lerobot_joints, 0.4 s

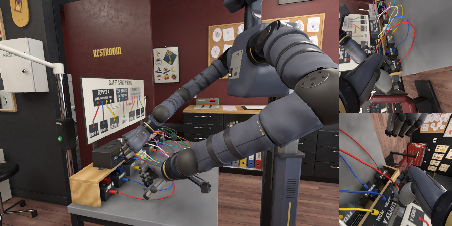R joints 55 0 -86 72 11 -56 -4, 595 116 154, 66 -34 -67, 28 94 -20, 1, tips 17 35 106, 18 57 108, 6 45 63, -10 43 57, -22 42 51. L joints 27 63 -68 96 -47 3 42, 509 275 91, 73 6 -68, -10 99 -2, 7, tips 18 -31 106, 18 -63 108, 6 -43 74, -10 -40 66, -22 -39 59. Torso joints 852. Base. Camera 420 817 435, -1 -99 -16, -100 1 -3
{"right_j1.pos": 55.0, "right_j2.pos": 0.2, "right_j3.pos": -85.9, "right_j4.pos": 72.2, "right_j5.pos": 11.0, "right_j6.pos": -55.6, "right_j7.pos": -4.3, "right_grip.pos": 1, "right_thumb_x.pos": 16.7, "right_thumb_y.pos": 34.7, "right_thumb_z.pos": 106.3, "right_index_x.pos": 18.3, "right_index_y.pos": 57.2, "right_index_z.pos": 108.3, "right_middle_x.pos": 6.4, "right_middle_y.pos": 44.8, "right_middle_z.pos": 63.2, "right_ring_x.pos": -9.8, "right_ring_y.pos": 42.7, "right_ring_z.pos": 56.5, "right_little_x.pos": -22.1, "right_little_y.pos": 41.7, "right_little_z.pos": 51.5, "left_j1.pos": 26.6, "left_j2.pos": 62.8, "left_j3.pos": -68.1, "left_j4.pos": 95.9, "left_j5.pos": -47.1, "left_j6.pos": 3.0, "left_j7.pos": 42.4, "left_grip.pos": 8, "left_thumb_x.pos": 18.0, "left_thumb_y.pos": -30.9, "left_thumb_z.pos": 106.1, "left_index_x.pos": 17.6, "left_index_y.pos": -63.4, "left_index_z.pos": 108.3, "left_middle_x.pos": 6.3, "left_middle_y.pos": -43.4, "left_middle_z.pos": 74.0, "left_ring_x.pos": -10.2, "left_ring_y.pos": -39.7, "left_ring_z.pos": 66.1, "left_little_x.pos": -21.5, "left_little_y.pos": -39.4, "left_little_z.pos": 59.3, "t1.pos": 852.5, "forward.pos": 0.0, "left.pos": 0.0, "turn_left.pos": 0.0}

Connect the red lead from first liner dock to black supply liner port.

{"right_j1.pos": 55.5, "right_j2.pos": -1.2, "right_j3.pos": -85.5, "right_j4.pos": 67.8, "right_j5.pos": 11.9, "right_j6.pos": -52.5, "right_j7.pos": -5.5, "right_grip.pos": 0, "right_thumb_x.pos": 17.7, "right_thumb_y.pos": 39.8, "right_thumb_z.pos": 104.2, "right_index_x.pos": 19.6, "right_index_y.pos": 52.1, "right_index_z.pos": 105.3, "right_middle_x.pos": 6.4, "right_middle_y.pos": 44.8, "right_middle_z.pos": 62.9, "right_ring_x.pos": -9.9, "right_ring_y.pos": 43.5, "right_ring_z.pos": 55.7, "right_little_x.pos": -21.4, "right_little_y.pos": 41.6, "right_little_z.pos": 50.8, "left_j1.pos": 15.5, "left_j2.pos": 63.2, "left_j3.pos": -55.2, "left_j4.pos": 94.8, "left_j5.pos": -45.4, "left_j6.pos": -3.4, "left_j7.pos": 45.9, "left_grip.pos": 8, "left_thumb_x.pos": 17.9, "left_thumb_y.pos": -30.5, "left_thumb_z.pos": 106.3, "left_index_x.pos": 17.3, "left_index_y.pos": -63.1, "left_index_z.pos": 108.1, "left_middle_x.pos": 6.3, "left_middle_y.pos": -43.5, "left_middle_z.pos": 74.2, "left_ring_x.pos": -10.2, "left_ring_y.pos": -39.7, "left_ring_z.pos": 66.3, "left_little_x.pos": -21.3, "left_little_y.pos": -39.4, "left_little_z.pos": 59.3, "t1.pos": 852.4, "forward.pos": 0.1, "left.pos": 0.0, "turn_left.pos": 0.0}
